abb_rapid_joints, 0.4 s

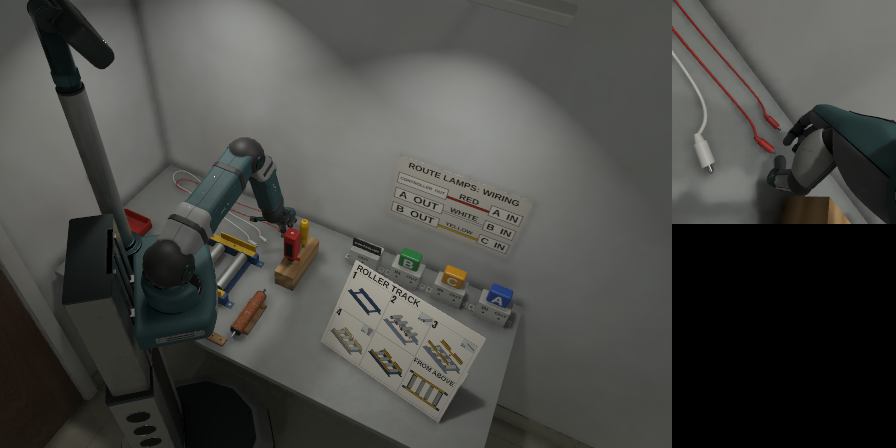R joints -49 70 94 -21 -10, 431 444 28, 9 -6 -99, 54 84 0, 10, tips 17 29 106, 17 65 108, 6 43 74. Torso joints 784. Base. Camera 169 -814 1473, 22 64 -73, 96 -26 7
MoveAbsJ [-49.2,70.2,93.7,-21.2,-10.2], vmax, fine, tool0;
g_MoveTo 10.5;
Set_thumb [17.2,29.0,106.1];
Set_index [17.3,65.4,108.3];
Set_middle [6.5,43.5,74.3];
Set_torso [783.7];
Set_base [0.0,0.0,0.0];

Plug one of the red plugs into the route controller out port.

MoveAbsJ [-51.4,73.5,90.7,-21.5,-10.6], vmax, fine, tool0;
g_MoveTo 10.3;
Set_thumb [17.6,29.1,106.1];
Set_index [17.0,65.1,108.1];
Set_middle [6.5,43.5,74.4];
